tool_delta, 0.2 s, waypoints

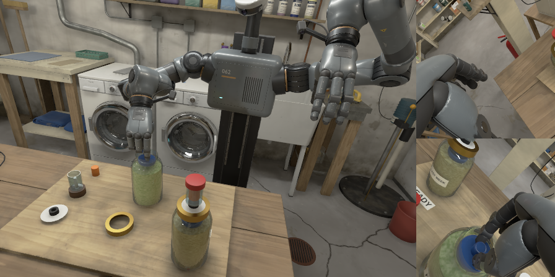R -149 382 599, 1 100 0, 7 0 -100, 4, tips 16 31 124, 24 57 125, 6 45 63, -14 43 56. L 261 161 503, 0 100 0, 28 0 96, 96, tips 17 13 122, 29 -106 123, 6 -107 125, -18 -107 121. Base. Camera 563, 4 46 89, 100 -9 0

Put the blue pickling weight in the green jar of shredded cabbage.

R500500500501498500506t500495500i500504501m500500500r500500500 L501500500500500500500 B500500500
